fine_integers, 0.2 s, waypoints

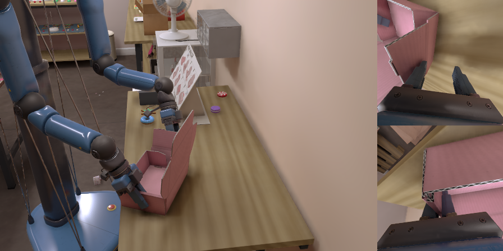R 559 -234 796, 54 7 -84, -12 99 0, 13. L 516 73 839, 43 -45 -78, -10 84 -53, 60. Base. Camera 1057 -952 1569, -37 79 -50, 91 42 -1
55936,-23375,79559,-1589,25601,469,1253,51636,7338,83930,-3074,26254,-7319,6023,0,0,0

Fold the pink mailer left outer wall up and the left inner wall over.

55961,-23301,79150,-1522,25770,619,33,52774,147,83930,-3186,25823,-7485,6036,-27,13,3
